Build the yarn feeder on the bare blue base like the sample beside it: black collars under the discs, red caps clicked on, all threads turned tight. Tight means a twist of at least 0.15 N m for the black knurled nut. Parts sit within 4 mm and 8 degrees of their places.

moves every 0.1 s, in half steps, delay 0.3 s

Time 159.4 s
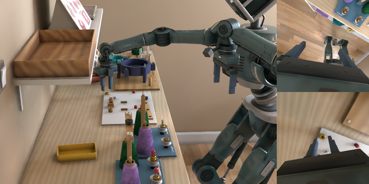C521 R458701769500600500580500560035e531631779 L577636610499600500472500596110e631609565

hold
R500502500
R500500500500500500477
hold
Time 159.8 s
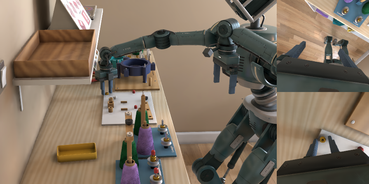C521 R458707769500600500580500561035e530634777 L576636610499600500472500596110e631609565

hold
hold
hold
hold
hold
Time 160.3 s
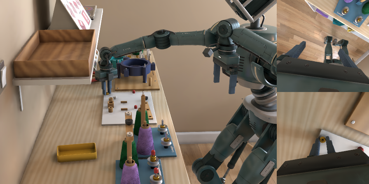C521 R458707769500600500580500560021e530634777 L576636610499600500472500596110e631609565

R500500500500500500504
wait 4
R504480493
R511460481500498500500
R528454454500490500500
R545462427500482500500
R553472413500478500500
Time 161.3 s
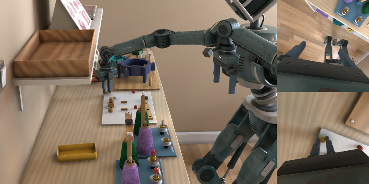C521 R458705768500600500580500561019e531633778 L576636610499600500472500596110e631609565

R554476406500476500500
R556480403500474500500
R555480405498476499500
R557480406499476497500
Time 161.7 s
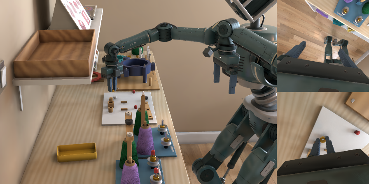C521 R468697752500600500571500571019e533627786 L577636610499600500472500596110e631609565

R557478406501476498500e490480476
R555480405500476500500
R555482405498474499500
R555482405498474499500
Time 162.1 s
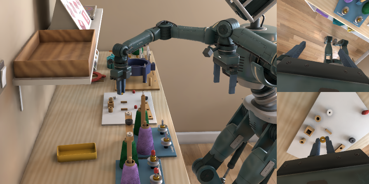C521 R480692732500600500556500583019e533624785 L576636610499600500472500596110e631609565

R556482403500476500500
R558482404500476500500
R555482405500476500500
R555482405500476500500e488482431
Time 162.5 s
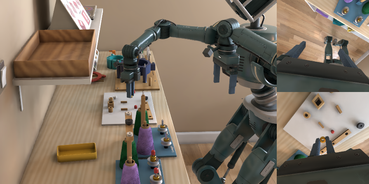C521 R492688711500600500540500592019e530621777 L576636610499600500472500596110e631608565

R557484406500476500500
R557484406500476500500
R555484405498476499500
R556486403498474499500
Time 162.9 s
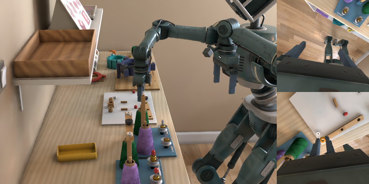C521 R504684691500600501523500597019e527619764 L576636610499600500472500596110e631609565

R557486406500476500500
R555492409500478500500
R548500417500480500500
R535514441500486500500
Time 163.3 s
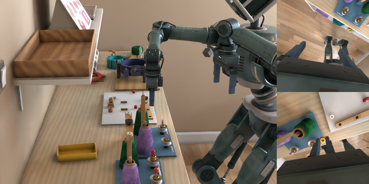C521 R515681673500600500507500600019e526617747 L576636610499600500472500596110e631609565

R517524468
R506520489
R501510498
R500504500
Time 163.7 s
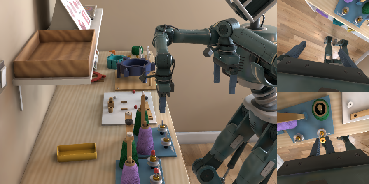C521 R525682655500600501493499600019e529618730 L577636610499600500472500596110e631609565

hold
hold
hold
hold
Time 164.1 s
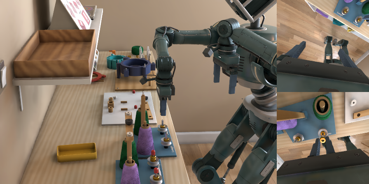C521 R526684654500600500493500600019e529619729 L576636610499600500472500596110e631609565

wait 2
R499510502
R499520502
R500524500
R500522500
R500520500
R500518500
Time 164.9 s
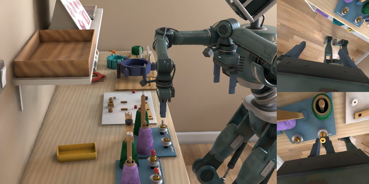C521 R526686655500600500493500600019e529621729 L576636610499600500472500596110e631609565

R500512500
hold
hold
hold
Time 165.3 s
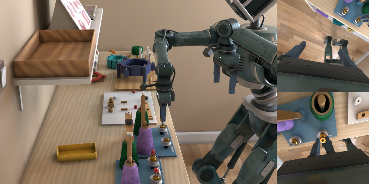C521 R526691655500600500493500600019e529623729 L576636610499600500472500596110e631609565

R498510499
R498520499
R500522500
R500518500
R500512500
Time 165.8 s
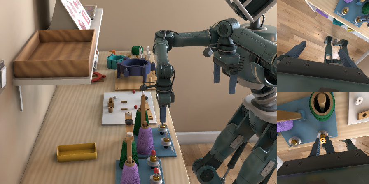C521 R526693655500600500493500600019e529624729 L577636610499600500472500596110e631609565

R500506500500500500513
R500502500
hold
hold
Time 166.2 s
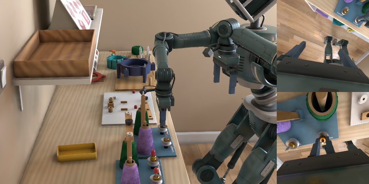C521 R526696655500600500493500600019e529626728 L576636610499600500472500596110e631609565

R500496500
R500478500
R498458508
R488450530500502500500
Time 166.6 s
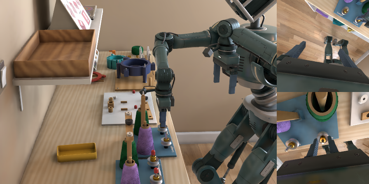C521 R526696655500600500493500600032e529626728 L576636610499600500472500596110e631609565

R476454555500504500496
R466470577500504500500
R463488592500504500500e489486590
R460504597501504498500e494494590
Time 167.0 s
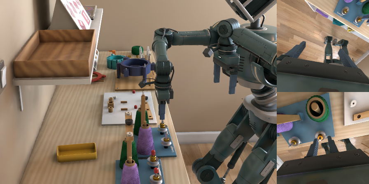C521 R524688659499600500494500600032e528622732 L577636610499600500472500596110e631609565

R458510596501506498500e500498591
R459514594500506500500e505502587
R461514595500504500500
R460514597500504500500
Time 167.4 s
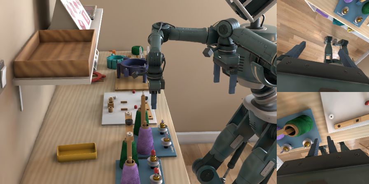C521 R516686678500600500497500600028e526619750 L576636610499600500472500596110e631608565

R459516594501506498500
R459516594503506499500
R460516592502506501500
R463520587
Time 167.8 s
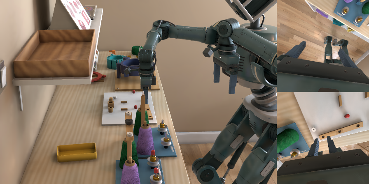C521 R507689699500600499501501600028e528620768 L576636610499600500472500596110e631609565

R468526578500504500500
R478530552
R488530525
R495522509e500504500
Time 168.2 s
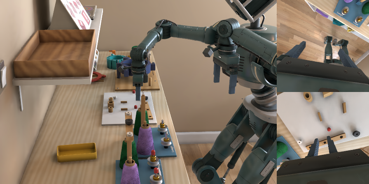C521 R499693718500600500504500600028e532622782 L577636610499600500472500596110e631609565

R499510502e499494497
Re500496500
R500500500
hold
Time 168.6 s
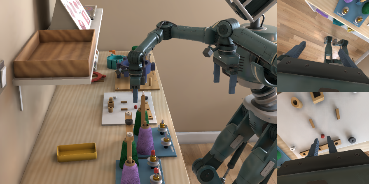C521 R496698723500600500505500600028e534625786 L576636610499600500472500596110e631608565

hold
hold
hold
hold
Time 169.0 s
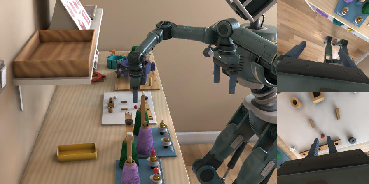C521 R496698723500600500505500600028e534624786 L576636610499600500472500596110e631608565

hold
R501520498
R501538498
R500542500
R500532500
R500518500
R500506500
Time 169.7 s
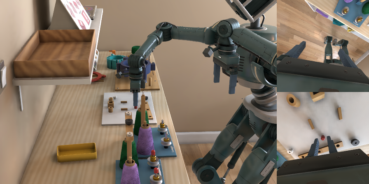C521 R497702723500600500505500600028e533626785 L577636610499600500472500596110e631608565

hold
R500500500500500500480
hold
hold
hold
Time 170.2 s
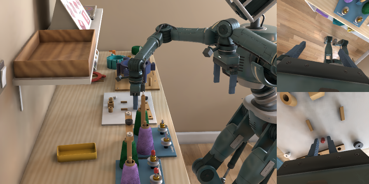C521 R497707723500600500505500600028e533628785 L576636610499600500472500596110e631608565

hold
hold
hold
hold
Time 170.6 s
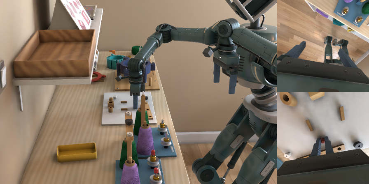C521 R497707723500600500505500600014e533628785 L576636610499600500472500596110e631608565

R500484500
R500468500
R500460500
R502466501
R500480500
hold
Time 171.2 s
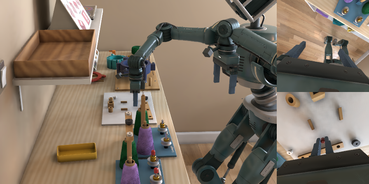C521 R497702723500600500505500600014e533627785 L576636610499600500472500596110e631608565

R500500500
hold
B500501500
B501504500
B502510500
B504518500
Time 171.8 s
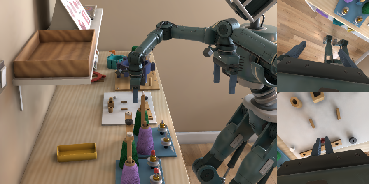C521 R497699723500600500505500600014e534625786 L576636610499600500472500596110e631608565

B506524500
B507529500
B507532500
B507534500
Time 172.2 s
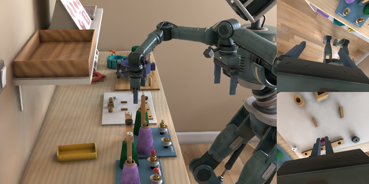C521 R497699719500600500505500600014e534625782 L577636606499600500472500596110e632608561

B507533500
B507530500
B506526500
B505521500
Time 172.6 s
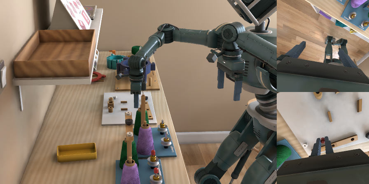C521 R498699705500600500505500600014e535625768 L578636592499600500472500596110e632608548

B503515500
B502507500
hold
hold
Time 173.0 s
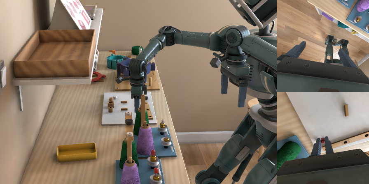C521 R498699693500600500505500600014e535625756 L578636580499600500472500596110e633608536

hold
hold
hold
hold
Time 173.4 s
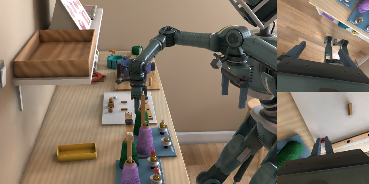C521 R498699692500600500505500600014e535625755 L578636578499600500472500596110e633608534

R516492484
R534484464500498500500
R552474444500496500500
R564468430500496500500
R567466420500494500500
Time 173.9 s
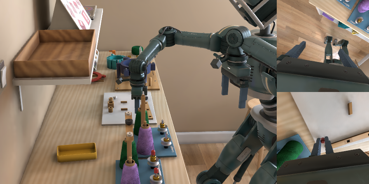C521 R500698691500600500505500600014e535625754 L578636578499600500472500596110e633608534

R563466416500494500500
R556468412501494498500e479480434
R548470405498494499500e480480416
R537474399498496499500
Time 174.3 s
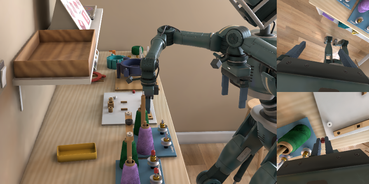C521 R512692676499600500502500600014e532622748 L578636578499600500472500596110e633608534

R530474396500496500500
R522476393500494500500
R515480394498494499500
R513488398498494499500
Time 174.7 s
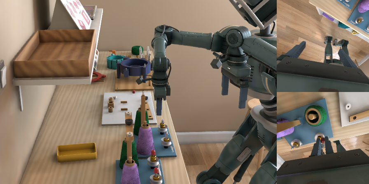C521 R522686659500600500498500600014e528619731 L578636578499600500472500596110e633609534

R513496407
R509510434499496502500
R505522466
R500522488
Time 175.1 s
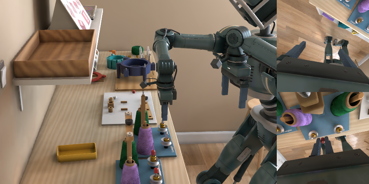C521 R527681634501600500494500600014e528618709 L578636578499600500472500596110e633608534

R499512497
hold
hold
R499500502
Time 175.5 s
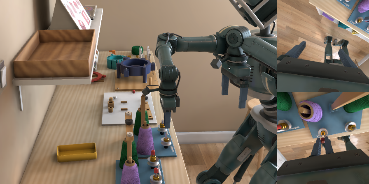C521 R528685624500600500492500600014e530620699 L578636578499600500472500596110e633609534

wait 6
R500510500
R499518502
R499522502
R500522500
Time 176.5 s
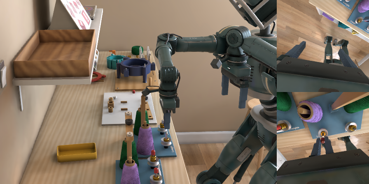C521 R528685624500600500492500600014e530620699 L578636578499600500472500596110e633609534

R498522499
R498520499
R500514500
hold
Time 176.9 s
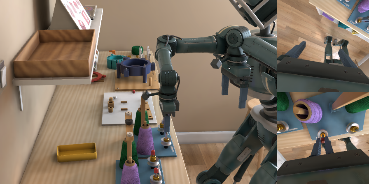C521 R528689625500600500492500600014e530623699 L578636578499600500472500596110e633609534

hold
R500500500500500500510
R500500500500500500509
hold
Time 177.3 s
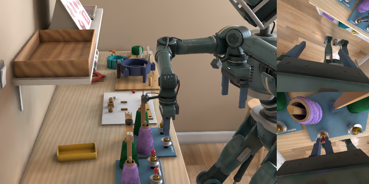C521 R528692625500600500492500600014e530624699 L578636578499600500472500596110e633609534

hold
R500498500
R500492500
R500484500
R500480500
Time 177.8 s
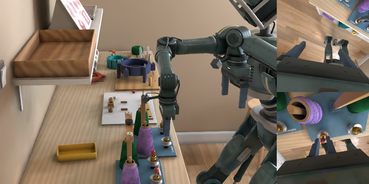C521 R528692624500600500492500600023e530624699 L578636578499600500472500596110e633609534

R500484500
R500490500
hold
hold
